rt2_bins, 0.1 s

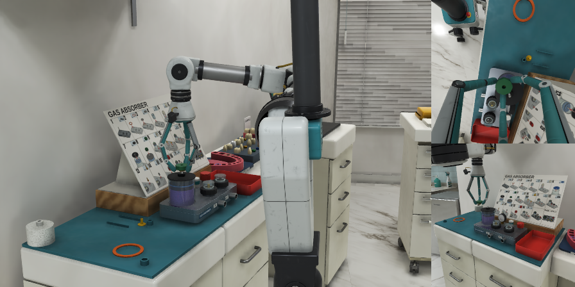R 375 -489 184, 0 0 -100, 83 -55 0, 33, tips 0 -22 199, 22 12 199, -19 11 200. Base. Camera -52 1100 665, 19 -95 -24, -98 -20 -1

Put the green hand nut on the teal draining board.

0 130 136 123 129 128 112 228 128 128 128 128 128 128 129 128 128 128 128 128
